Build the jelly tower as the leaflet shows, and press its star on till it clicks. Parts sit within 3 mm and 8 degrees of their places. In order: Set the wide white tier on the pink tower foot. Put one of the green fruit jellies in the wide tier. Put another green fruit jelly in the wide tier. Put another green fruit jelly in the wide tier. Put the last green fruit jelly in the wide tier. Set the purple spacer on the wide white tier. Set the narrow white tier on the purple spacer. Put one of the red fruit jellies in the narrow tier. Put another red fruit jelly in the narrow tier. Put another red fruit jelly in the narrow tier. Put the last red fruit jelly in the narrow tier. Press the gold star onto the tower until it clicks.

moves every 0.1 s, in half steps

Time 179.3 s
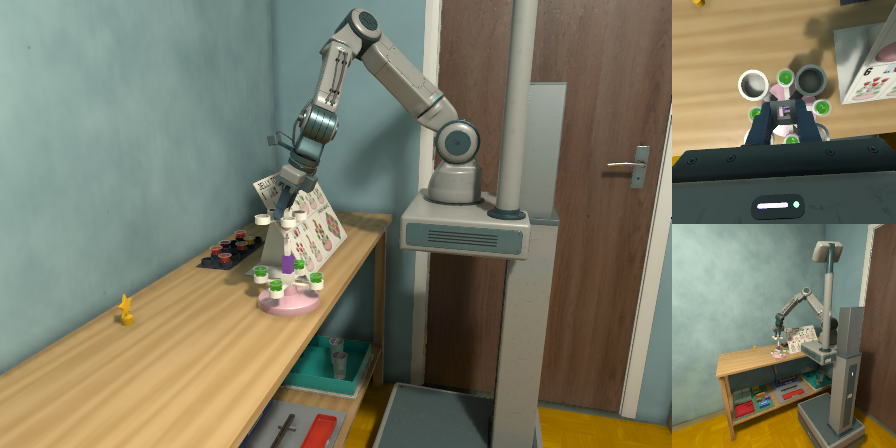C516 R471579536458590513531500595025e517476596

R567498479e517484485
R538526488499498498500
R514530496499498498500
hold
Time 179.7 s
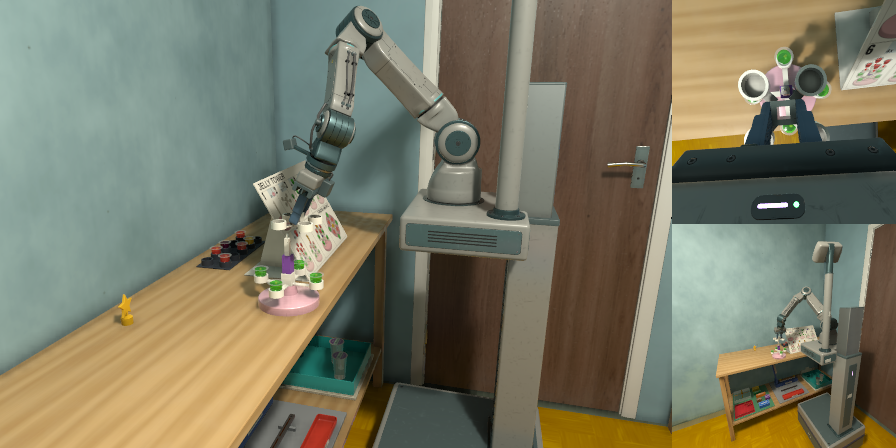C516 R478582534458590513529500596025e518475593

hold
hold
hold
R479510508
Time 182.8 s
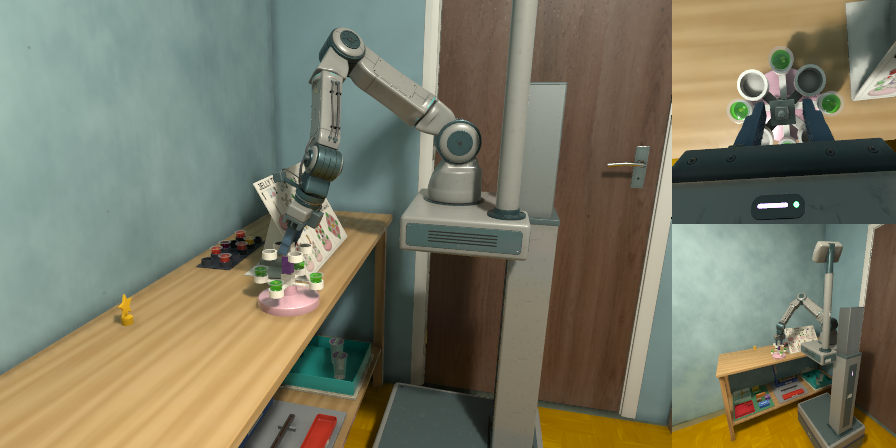C516 R472601536459590513529499596042e506488591

R499452498
R500446500
R495460503498502501500
R472476512500504500500
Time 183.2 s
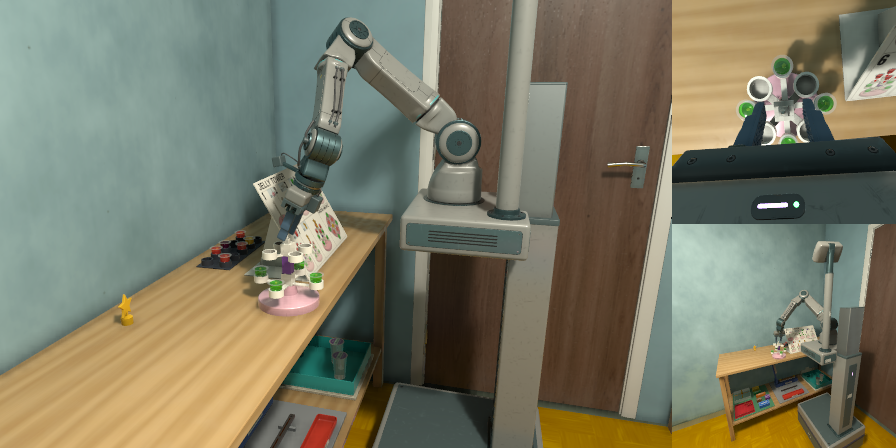C516 R471591537459590513530500595042e511482593

R451486523500506500500e496506524
R424498538500506500500e484520531
R406508546499506498500e476532534
R397514550499508498500e474538530
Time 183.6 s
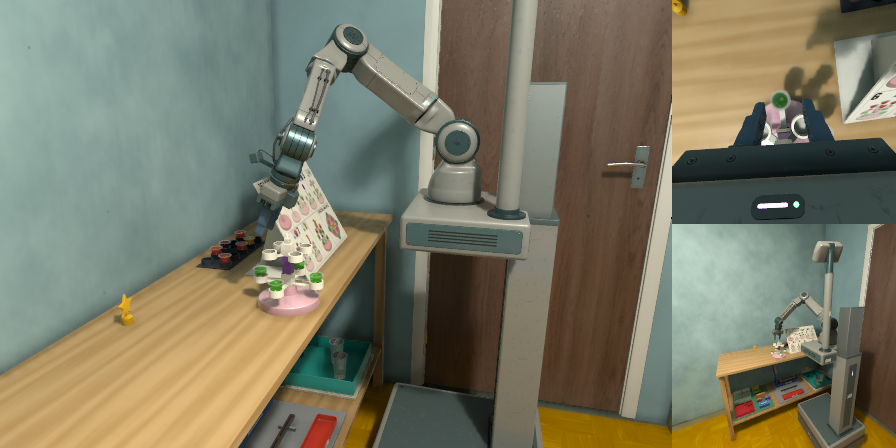C516 R455591545461591515534499594042e509485598

R398516552500508500500e472542527
R400516551498508501500
R398514552498506501500
R398516552500508500500
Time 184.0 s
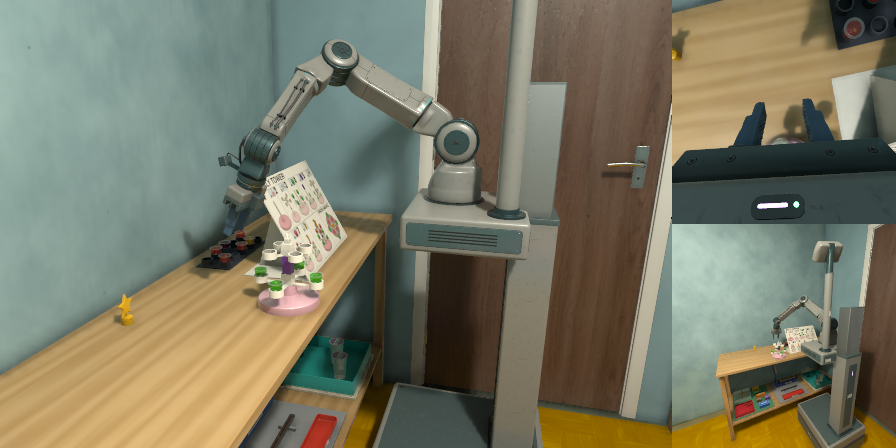C516 R437594554462591516539500592042e503494603

R398514552500508500500e472554515
R404516557500508500500e473558517
R407514567498506501500e477554519
R416516578499506503500e482548521
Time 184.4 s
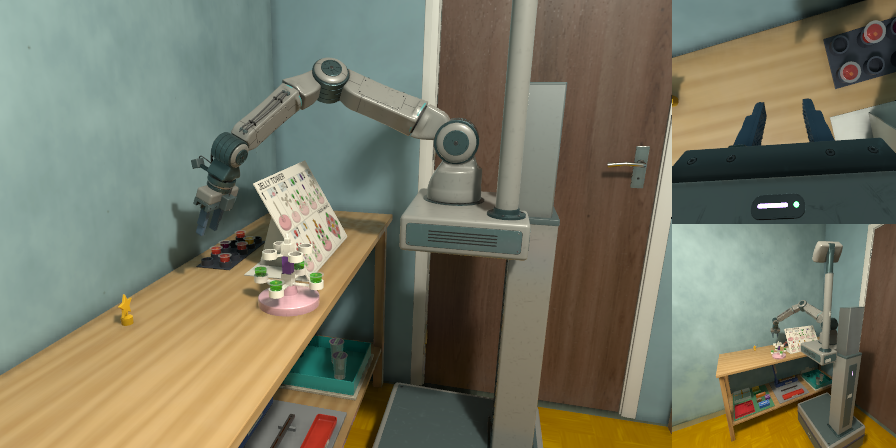C516 R417597566464592518544499590042e498505607

R428516585499508503500e485546526
R443518594500508500500
R458516604500508500500
R477516611500508500500
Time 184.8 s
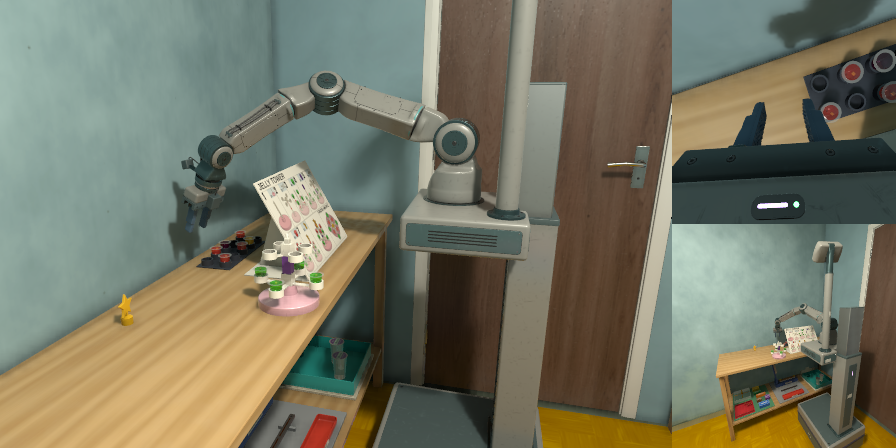C516 R405601587466592520549500587042e496513613

R492516613500508500500
R507514613500508500500e518506564
R517514612498508501500
R525512612497506499500
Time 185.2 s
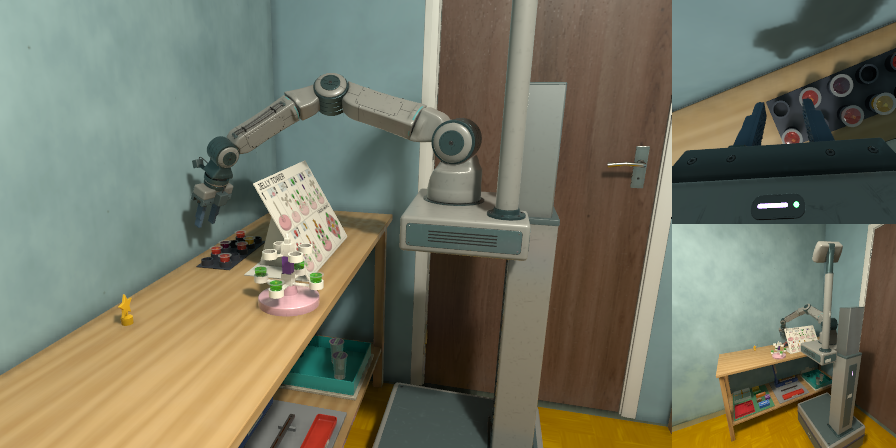C516 R406605610467592521554500584042e499514625

R529512611499508498500
R531512610499508498500
R533514609500508500500e532500560
R534514611500508500500e535504561
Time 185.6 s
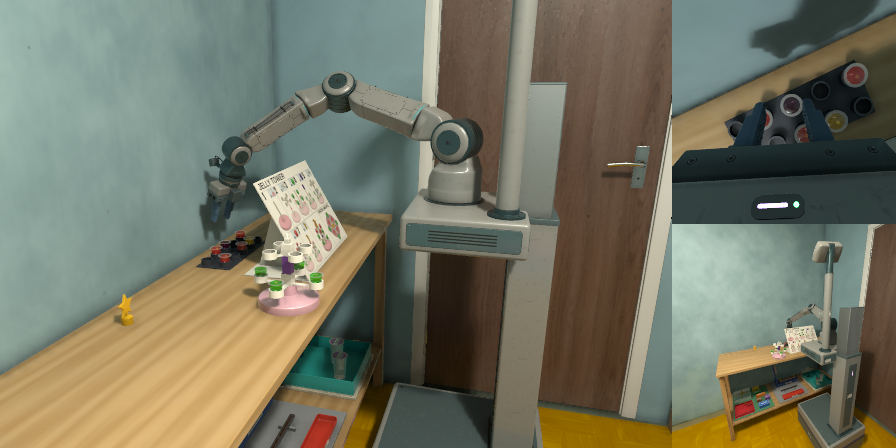C516 R413607633469592523559500581042e506513637

R533514609499508498500e534506554
R531514608499508498500e532508551
R529512604500508500500e531508547
R524512588500506500500e526510538
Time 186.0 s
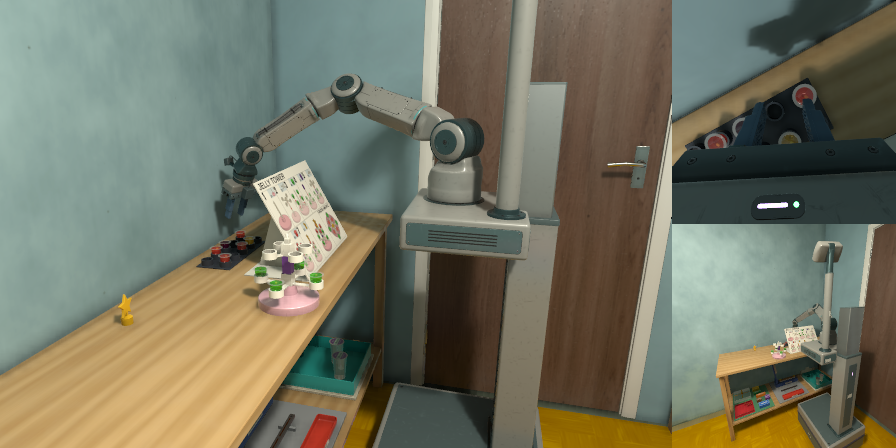C516 R419610654470593524563500578042e513515648

R518508567500504500500e520510528
R509504534
hold
hold
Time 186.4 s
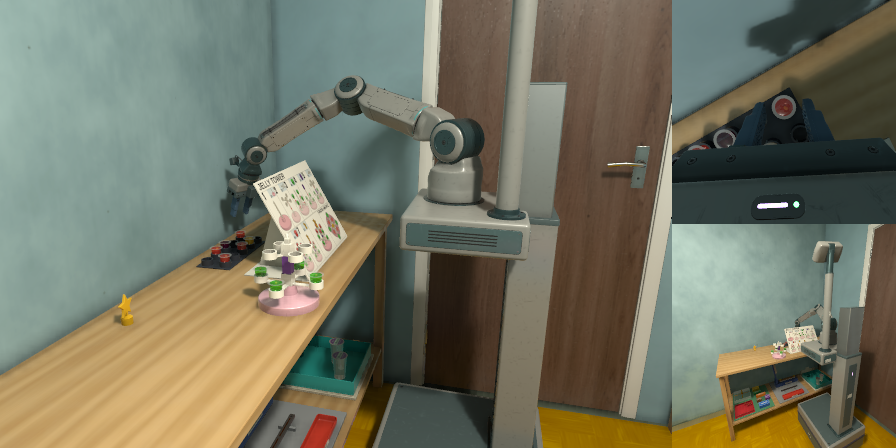C516 R421611661471593524564500577042e515516652

hold
hold
R501524497500500500507
R501550494
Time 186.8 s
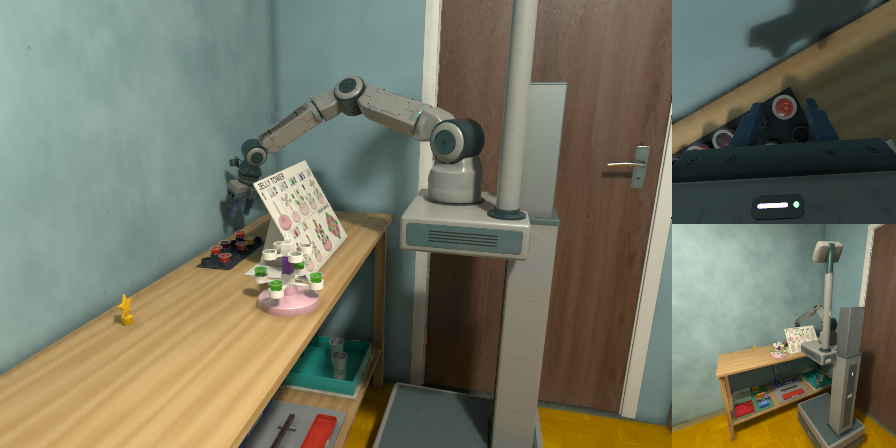C516 R421614660471593524564500577049e515517652

R501564494
R501558497
R502554499
R501548497
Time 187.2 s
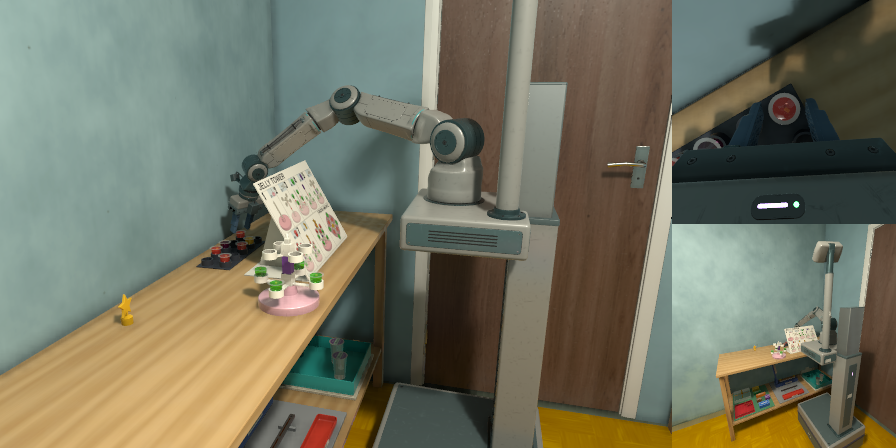C516 R421626660471593524564500577049e512523651

R500530500
R500510500
hold
hold
hold
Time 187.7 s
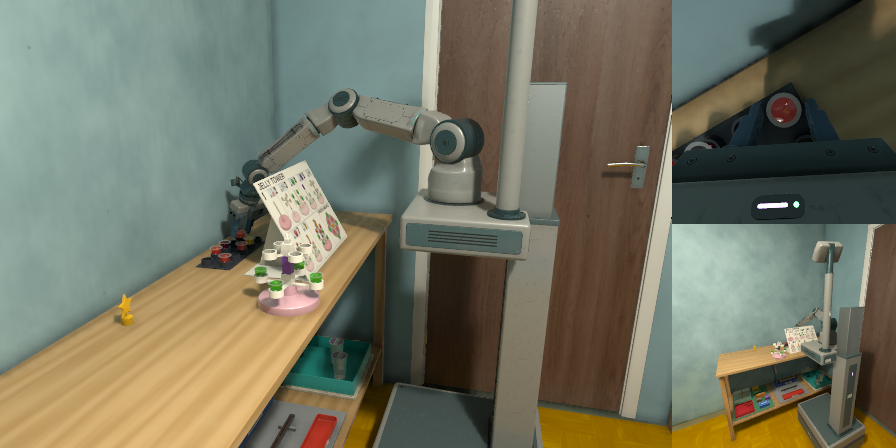C516 R421628660471593524564500577049e511526650

R500500500500500500497
R500500500500500500496
hold
R500500500500500500497
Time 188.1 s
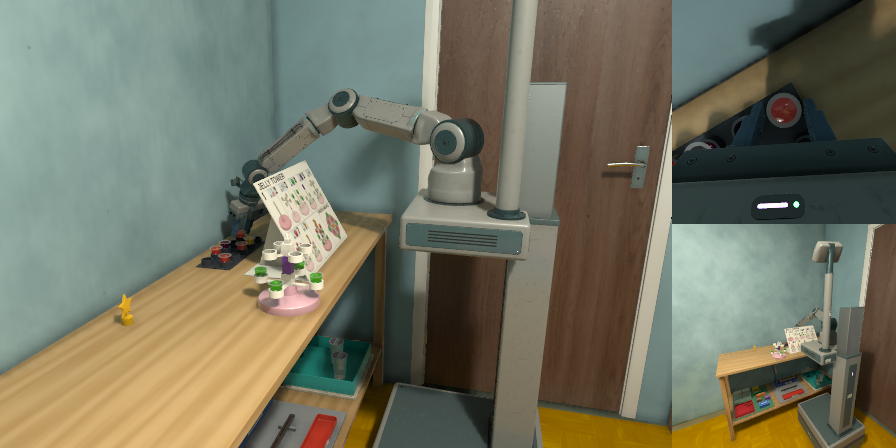C516 R421628660471593524564500577045e511526650

hold
R500500500500500500497
hold
R500500500500500500497
hold
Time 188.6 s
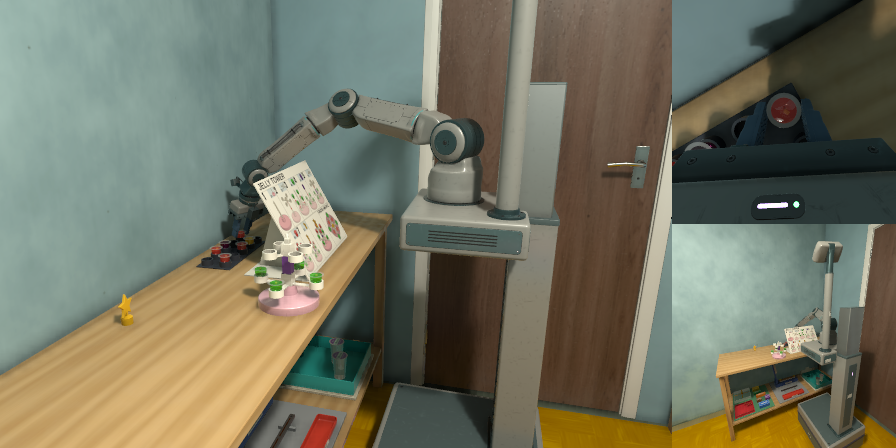C516 R421628660471593524564500577039e511526650

hold
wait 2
R499474494e504488502
R496450482e507472500
R486442450500496500500
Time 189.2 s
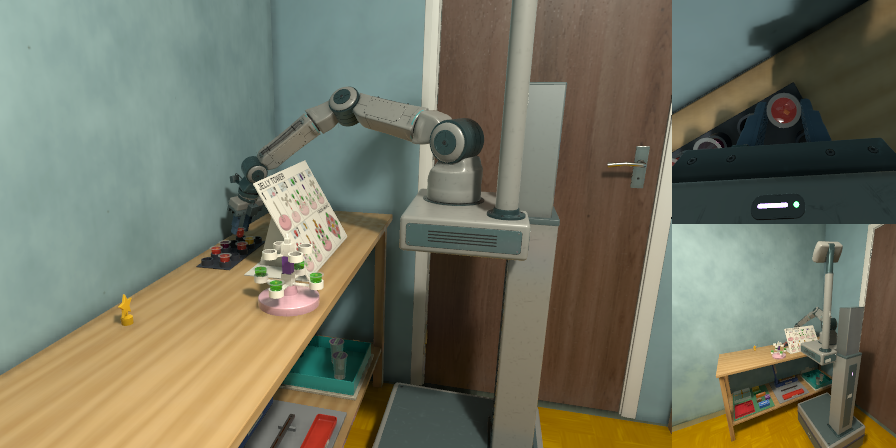C516 R420625659471593524564500577038e512523651

R478454419499490498500
R469468397499484498500
R468476392502482499500
R469482390500480500500e473494456
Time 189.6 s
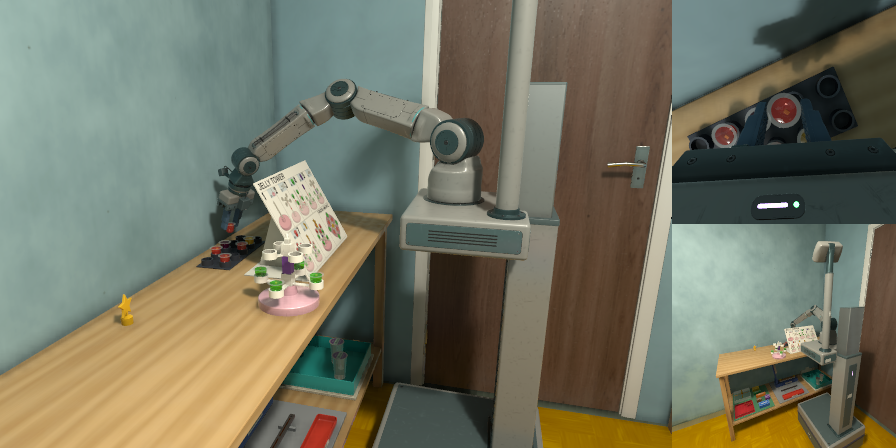C516 R416617643470593521558500582038e507518643

R469482390500480500500e474500458
R469480392500480500500e473502456
R467480391500480500500e472504451
R469480390500480500500
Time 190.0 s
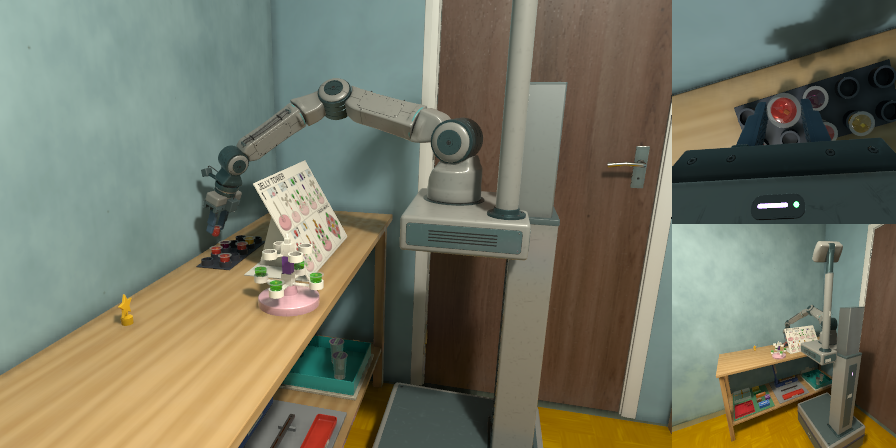C516 R409612618467593517544500590038e502518634

R472482390500480500500
R478480389498480501500
R485478389498480501500
R500476390500480500500e487492456
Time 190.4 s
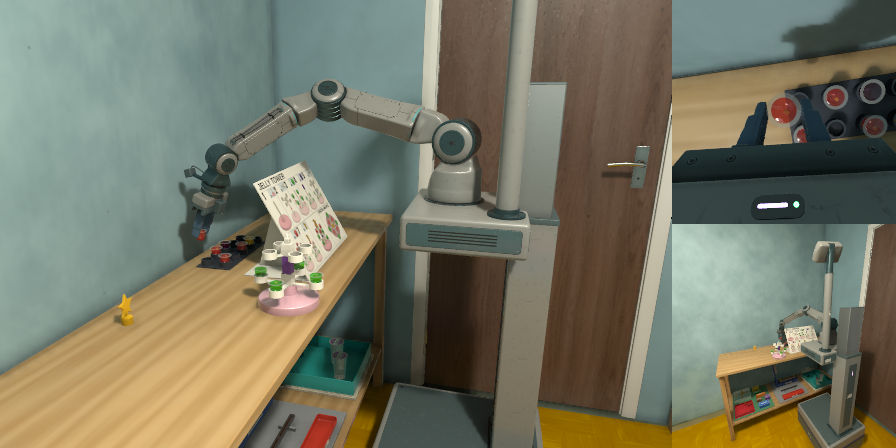C516 R404608595465593511531500595038e497518623

R512474391500480500500e492484460
R531474394500480500500e499474468
R545472399500480500500e505464474
R562472410500480500500e511456484
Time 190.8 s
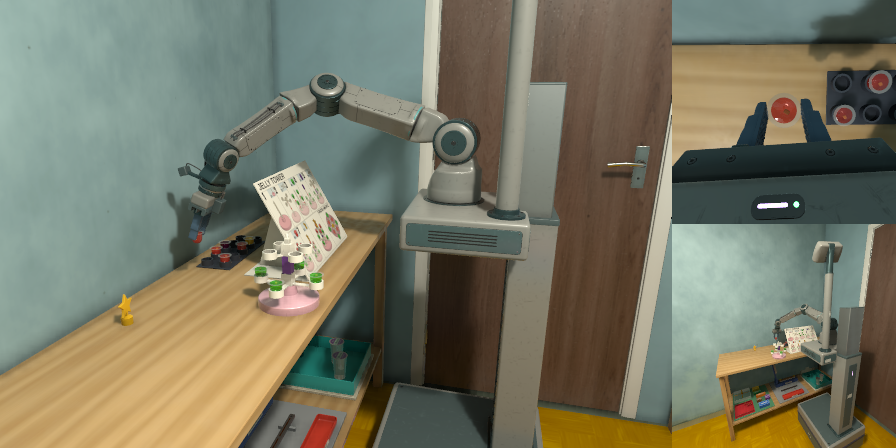C516 R408604576464593507519500598038e496514615

R571472418498480501500e517448489
R585474428498482501500e521448496
R593476438499482498500
R598476446499480498500
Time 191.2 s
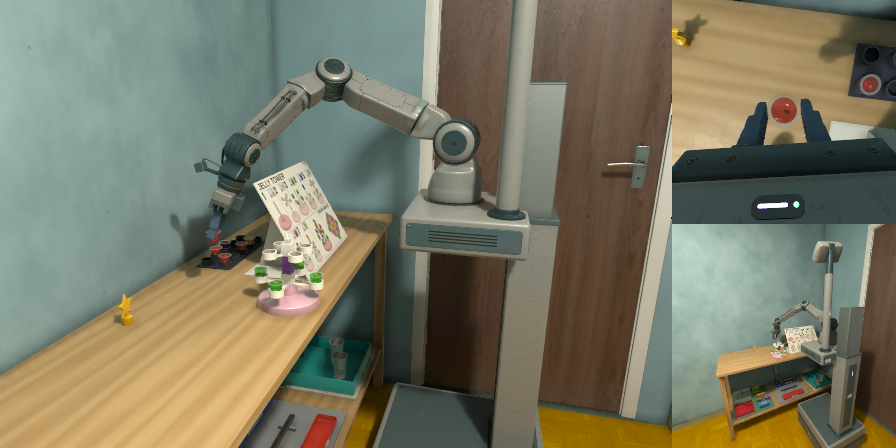C516 R425598558462593502504500600038e500503614

R600476449499480498500
R601476451499480498500e528450496
R601476451499480498500e527454495
R600476452499480498500e526458493
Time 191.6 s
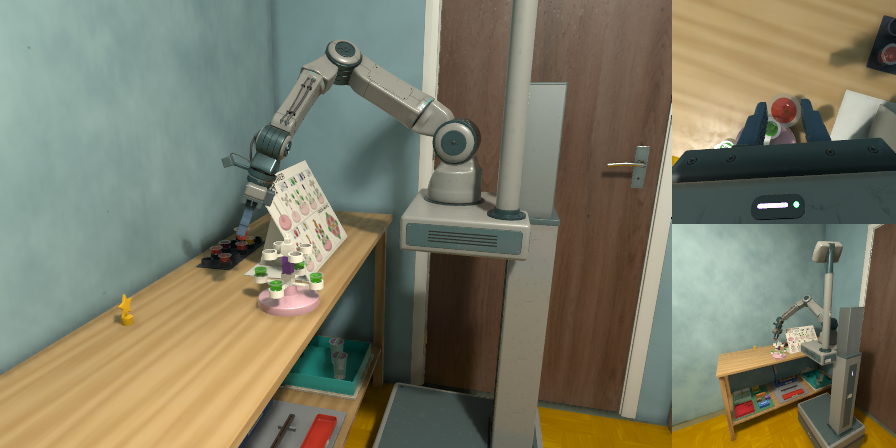C516 R446593548463593496490500599038e507492613

R596478454500482500500e526460489
R580482462500486500500
R559486473501488497500
R531492485
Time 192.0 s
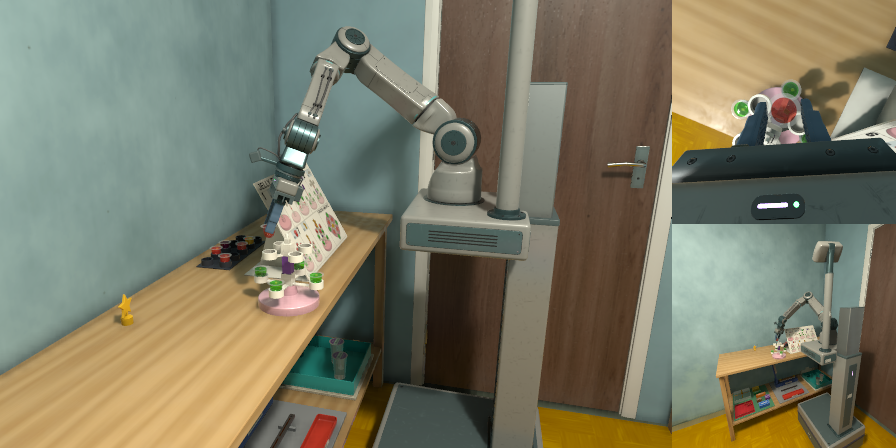C516 R462589540463593492479500598038e511485611

R511498495
R502500499500500500500
hold
hold
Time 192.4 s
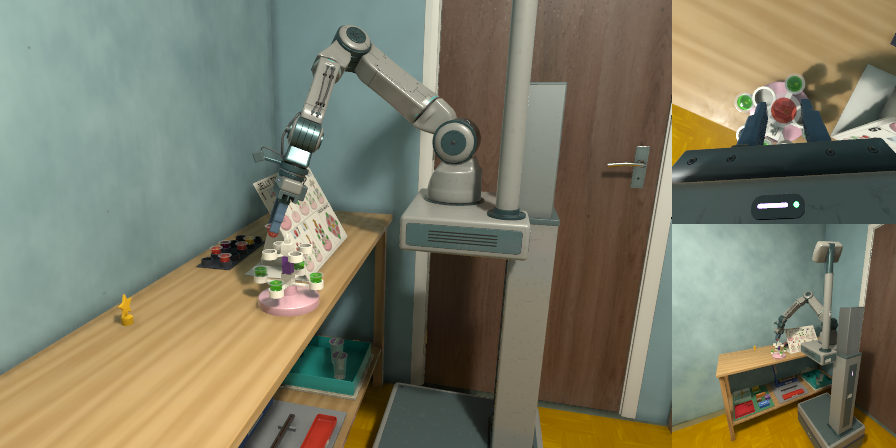C516 R464589539464593492478500597038e512484610

R496508482
R491518463
R489528455
R492534465501500497500
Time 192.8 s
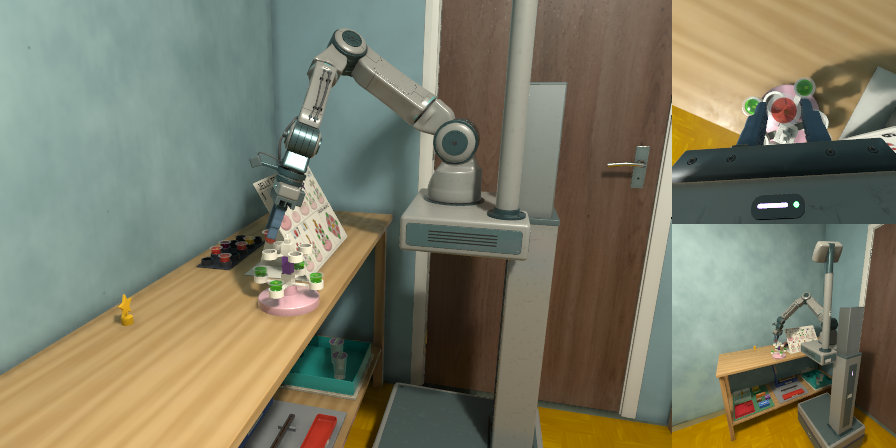C516 R462592533464593492478500597038e508487606

R497536480
R500536493
R501522497
R500508500
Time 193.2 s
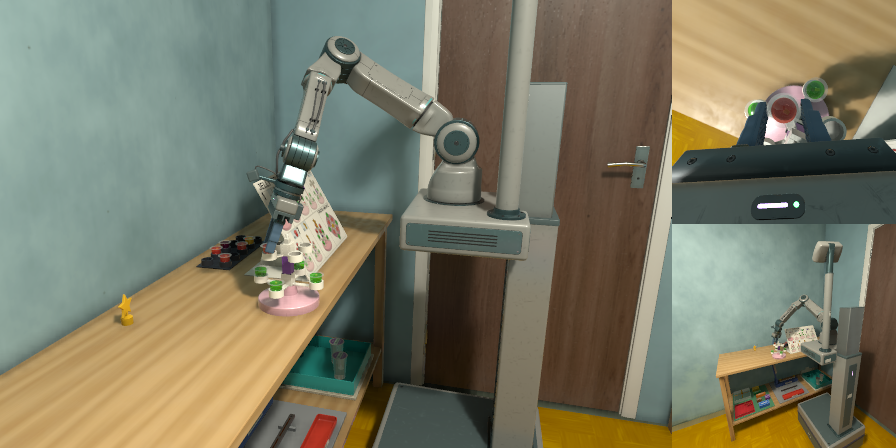C516 R462599531465593492478500598038e504492602

hold
hold
R500500500500500500514
hold
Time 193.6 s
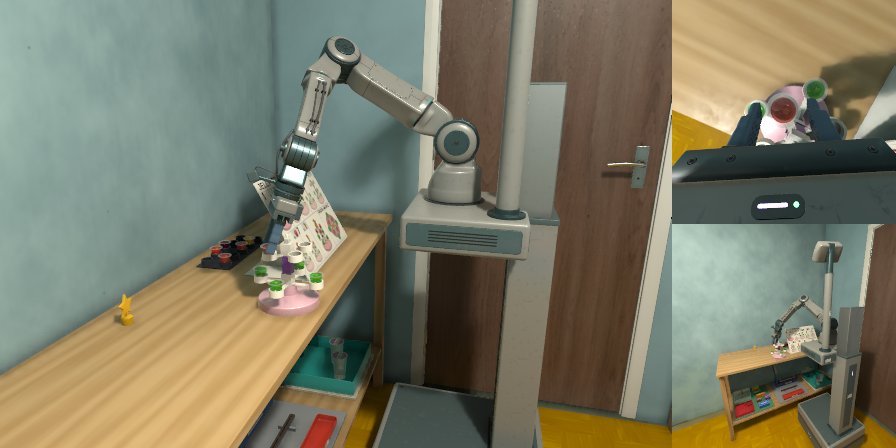C516 R462599531465593492478500598052e504492602

hold
hold
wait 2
R500476500e508490509
R500454500e517478513
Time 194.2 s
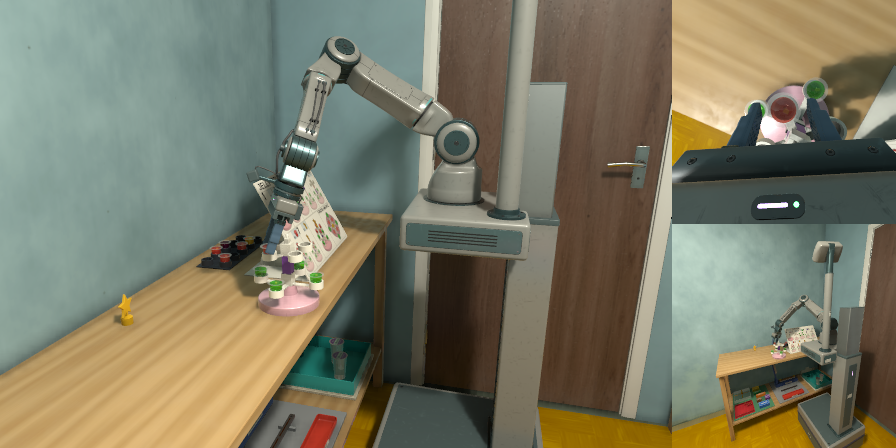C516 R461597530465593492478500598052e505491603

R498448501500502500500e521474511
R495460503500504500500e516480507
R478474514500506500500e506492510
R456486527501508502500e499504517
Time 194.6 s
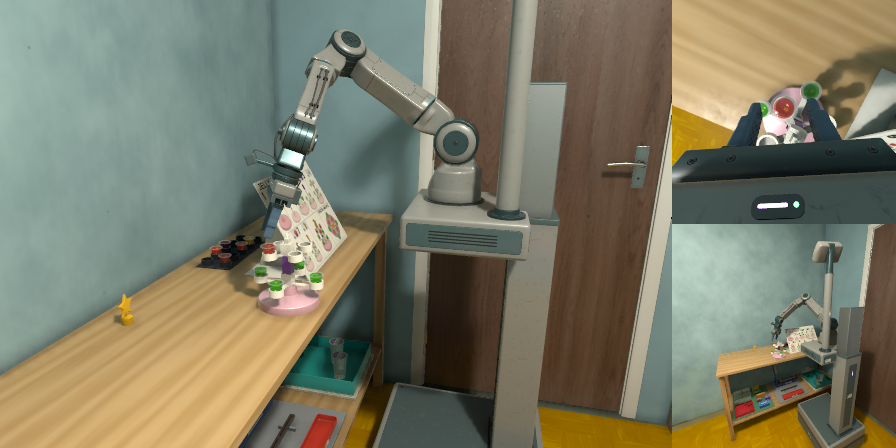C516 R460589531465593493480500598052e508487605

R431500545501512502500
R414512555500512500500
R405518559498512501500
R404518562498514501500e477544524
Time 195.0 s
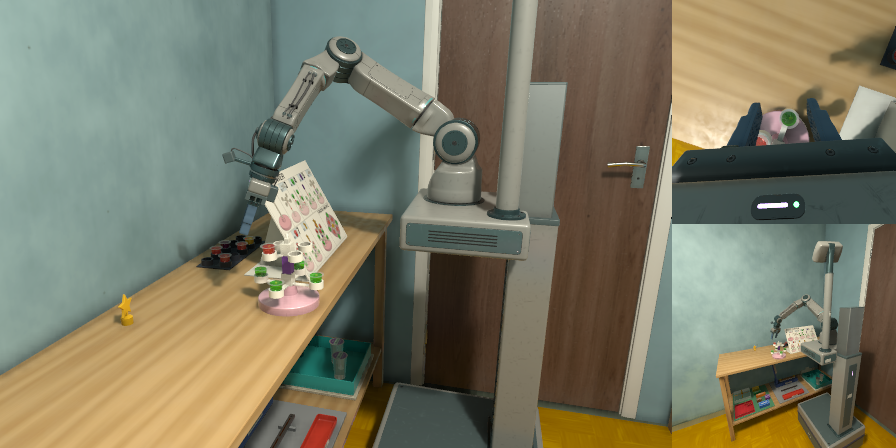C516 R444590542464593495488500599052e505492609

R406516561501514502500e477546519
R406516561501514502500
R407518562501514502500
R411520569501514502500
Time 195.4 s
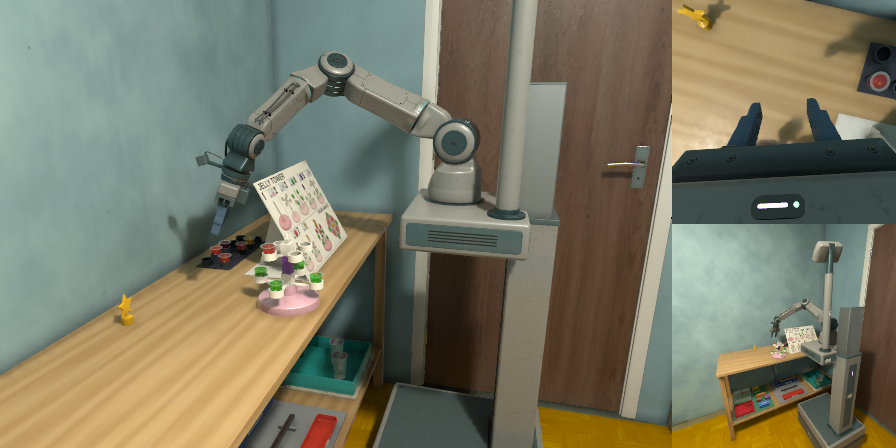C516 R425594554464593499498500600052e501502613

R417522575499512503500
R425522584499512503500e487546525
R437524591501514502500e490546530
R449526595501514502500
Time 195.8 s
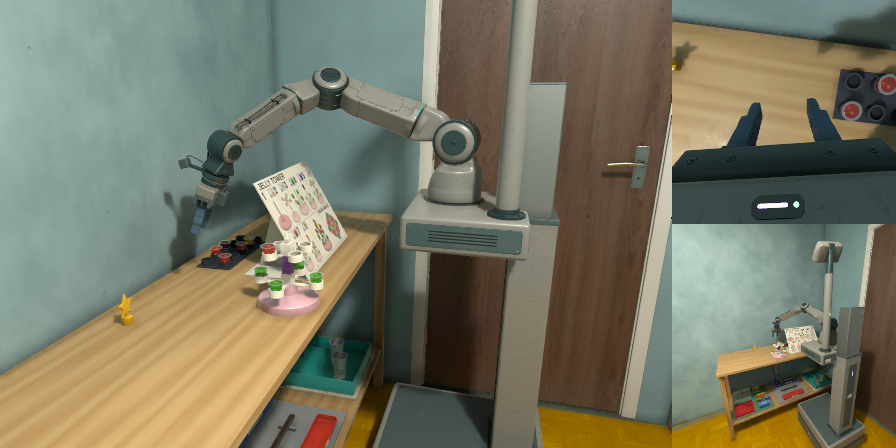C516 R410598571463593503507500600052e497511617

R465528602501514502500
R478528608501514502500
R493526610500514500500
R504528608500512500500
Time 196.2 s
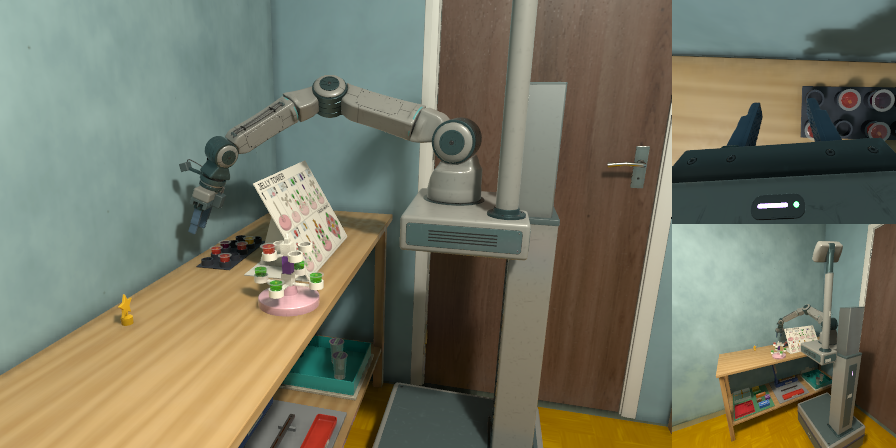C516 R405604592463593507517500599052e498516625

R515528608498512501500e524506558
R523528601501512502500e527506559
R522522585500512500500
R516516560500508500500
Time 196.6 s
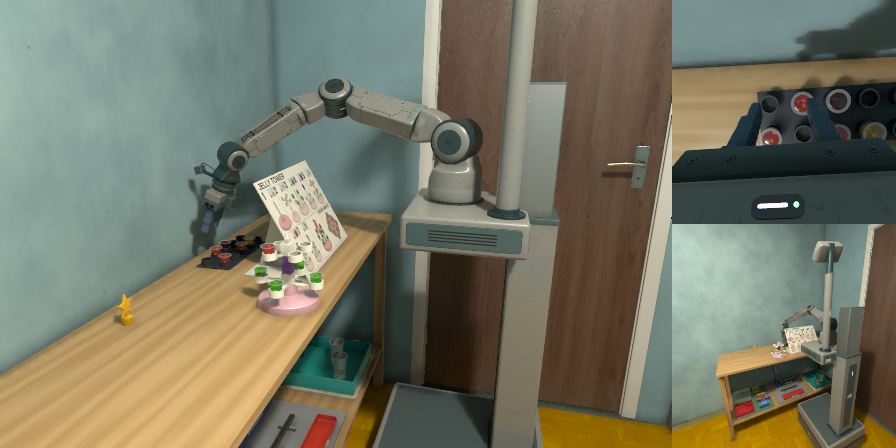C516 R408610613464593509525500597052e503517636

R509508534
R506502513500502500500
hold
hold
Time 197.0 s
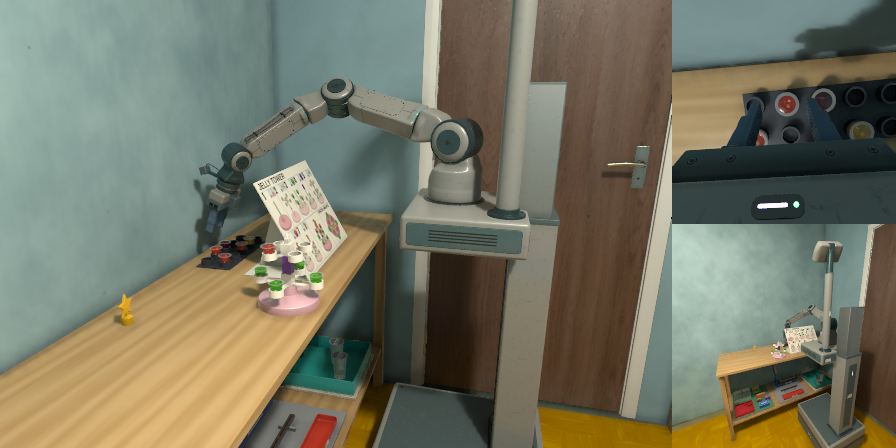C516 R410611617464593510527500596052e505517638

hold
hold
R498526501500500500497
R499552503
R500566504
